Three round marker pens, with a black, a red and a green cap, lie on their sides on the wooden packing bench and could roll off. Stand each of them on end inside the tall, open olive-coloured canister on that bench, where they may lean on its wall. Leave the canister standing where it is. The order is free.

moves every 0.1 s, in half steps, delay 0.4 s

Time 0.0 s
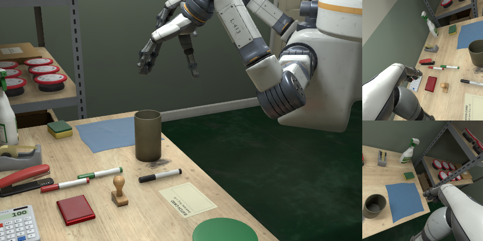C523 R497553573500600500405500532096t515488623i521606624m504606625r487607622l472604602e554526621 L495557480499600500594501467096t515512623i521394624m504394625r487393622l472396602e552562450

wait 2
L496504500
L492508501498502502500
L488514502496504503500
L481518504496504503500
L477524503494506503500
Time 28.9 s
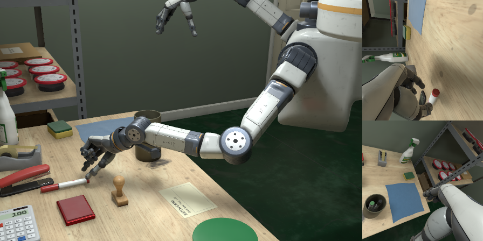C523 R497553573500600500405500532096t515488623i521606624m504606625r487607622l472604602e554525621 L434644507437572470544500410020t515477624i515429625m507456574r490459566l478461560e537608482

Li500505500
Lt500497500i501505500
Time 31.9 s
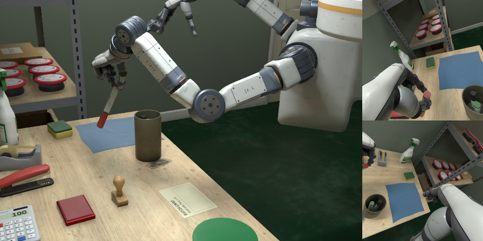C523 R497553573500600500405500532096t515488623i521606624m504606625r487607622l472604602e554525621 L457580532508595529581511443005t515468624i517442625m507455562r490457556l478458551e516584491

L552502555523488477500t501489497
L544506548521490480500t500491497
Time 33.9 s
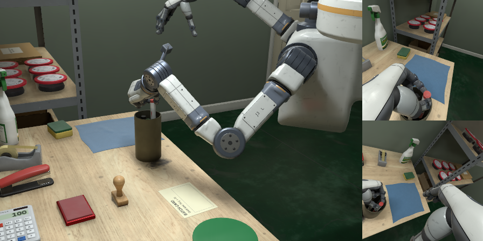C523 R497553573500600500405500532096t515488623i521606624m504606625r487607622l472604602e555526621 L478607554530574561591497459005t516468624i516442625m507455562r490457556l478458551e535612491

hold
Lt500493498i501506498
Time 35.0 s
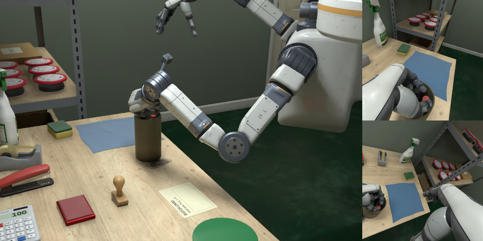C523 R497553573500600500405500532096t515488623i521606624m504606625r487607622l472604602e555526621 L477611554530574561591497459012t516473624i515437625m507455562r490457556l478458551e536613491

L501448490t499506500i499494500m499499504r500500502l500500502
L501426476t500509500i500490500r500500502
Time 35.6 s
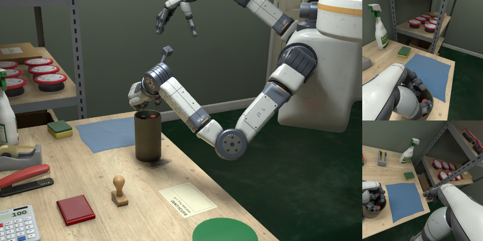C523 R497553573500600500405500532096t515488623i521606624m504606625r487607622l472604602e555526621 L478601551530574561591497459019t515477624i515430625m506455571r490459562l478460556e532608489

L505466446m500501501l501500501
L504482470m500501501r500501501
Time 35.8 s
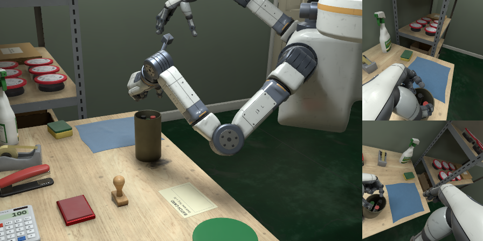C523 R497553573500600500405500532096t515488623i521606624m504606625r487607622l472604602e555526621 L478592545529574561591497459026t515481624i515425625m506456572r490459563l478460557e530604487

L501494490r500501501
Ll500501501
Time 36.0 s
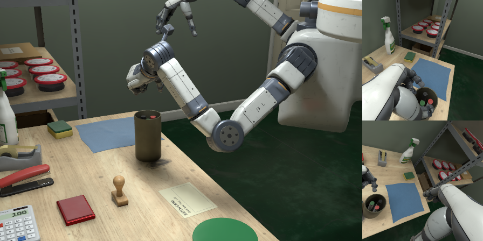C523 R497553573500600500405500532096t515488623i521606624m504606625r487607622l472604602e555526621 L479586538529574561591497460027t515482624i515425625m506456573r490459565l478460558e529600483

hold
hold
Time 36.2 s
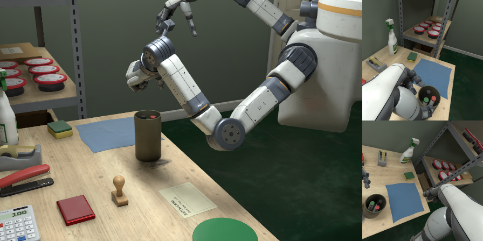C523 R497553573500600500405500532096t515488623i521606624m504606625r487607622l472604602e555526621 L479583534529574561591497459027t515482624i515425625m506456574r490459565l479460559e529599481

hold
hold
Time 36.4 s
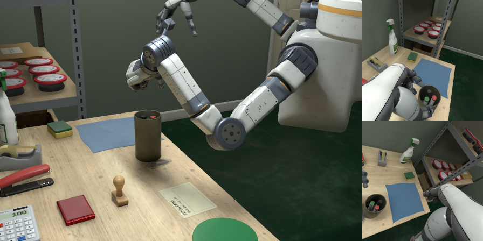C523 R497553573500600500405500532096t515488623i521606624m504606625r487607622l472604602e555526621 L479583534530574561591497459026t515482624i515425625m506457574r490460566l479461559e529599481

hold
hold
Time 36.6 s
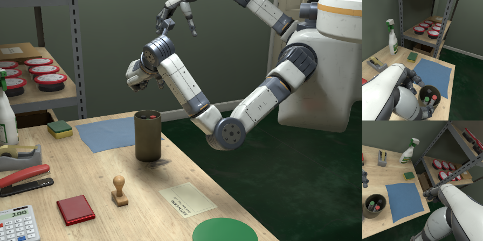C523 R497553573500600500405500532096t515488623i521606624m504606625r487607622l472604602e555526621 L479583534530574561591497459026t515482624i515425625m506457574r490460566l479461560e529599481

hold
hold
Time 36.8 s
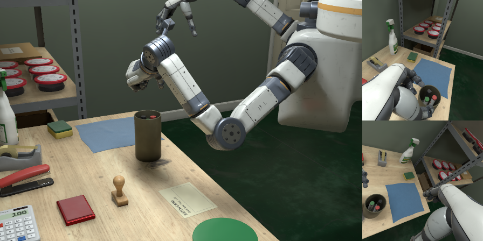C523 R497553573500600500405500532096t515488623i521606624m504606625r487607622l472604602e555526621 L479583534530574561591497459026t515482624i515425625m506457574r490460566l478461560e529599481

hold
hold
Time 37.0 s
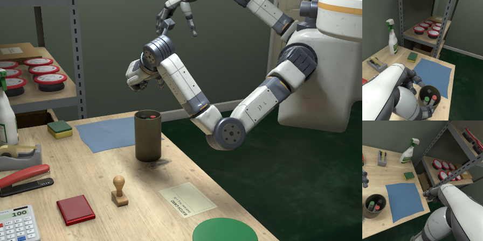C523 R497553573500600500405500532096t515488623i521606624m504606625r487607622l472604602e555526621 L479583534530574561591497459026t515482624i515425625m506457574r490460566l478461560e529599481

hold
hold
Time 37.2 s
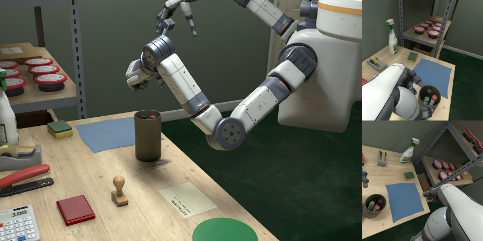C523 R497553573500600500405500532096t515488623i521606624m504606625r487607622l472604602e555526621 L479583534530574561591497459026t515482624i515425625m506457574r490460566l478461560e529599481

done
